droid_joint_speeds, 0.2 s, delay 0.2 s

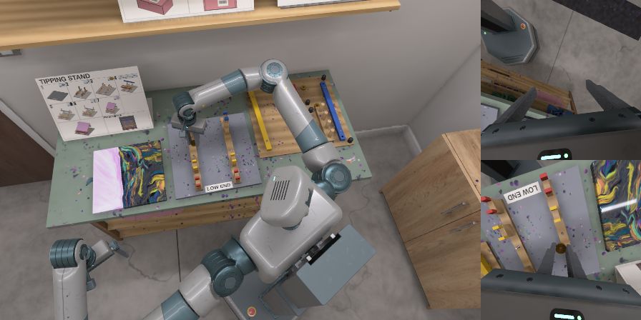R joints 106 15 -96 94 -75 87 -49, 585 6 123, 0 0 -100, 80 59 0, 25. L joints -41 85 70 126 105 -116 35, 343 525 163, 0 0 -100, 0 100 0, 128. Torso joints 606. Base. Camera -43 283 1228, 35 -30 -89, -63 -77 1

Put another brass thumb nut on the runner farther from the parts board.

[-0.03, 0.00, -0.02, 0.00, -0.03, -0.03, 0.00, 1.00, 0.00, 0.00, 0.00, 0.00, 0.00, 0.00, 0.00, 0.00, 0.000, 0.000, 0.000, 0.00]
